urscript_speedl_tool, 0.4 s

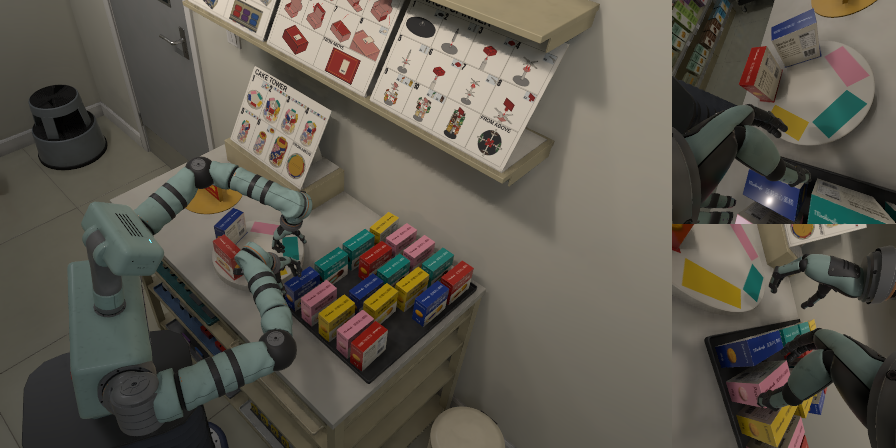R -121 1260 1074, 32 94 -15, 42 0 91, 60, tips 13 3 105, 18 76 105, 3 76 105. L -122 1260 1225, 40 90 16, 91 -41 3, 60, tips 12 -3 105, 18 -75 106, 3 -75 105. Base. Camera 1417, 1 69 72, 100 -1 0

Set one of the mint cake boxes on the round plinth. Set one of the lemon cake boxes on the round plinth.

speedl(in_tool([-0.106, 0.008, 0.046, -0.37, -0.19, -0.89]), a=5) # right
rq_move(62) # right
set_thumb([0.000, 0.000, 0.000]) # right
set_index([0.000, 0.000, 0.000]) # right
set_middle([0.000, 0.000, 0.000]) # right
speedl(in_tool([-0.011, 0.057, 0.032, -0.10, 0.29, -1.25]), a=5) # left
rq_move(65) # left
set_thumb([0.000, 0.000, 0.000]) # left
set_index([0.000, 0.000, 0.000]) # left
set_middle([0.000, 0.000, 0.000]) # left
set_base([0.000, 0.000, 0.000])
